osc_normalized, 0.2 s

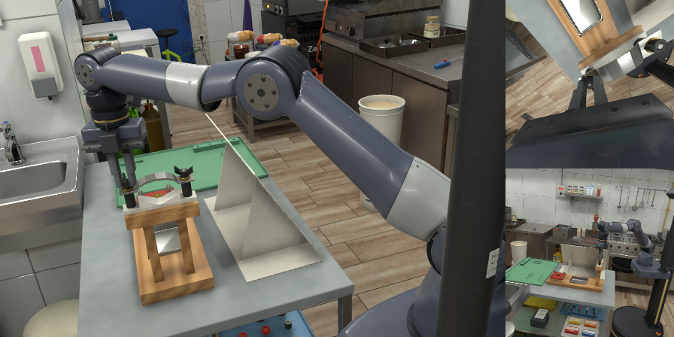R 554 396 1144, -1 0 -100, -44 -90 0, 16. Base. Camera -334 509 1556, 82 -36 -43, -44 -89 -8

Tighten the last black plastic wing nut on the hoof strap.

[0.000, 0.000, 0.004, -0.001, -0.002, -0.621, 1.00, 0.000, 0.000, 0.000]
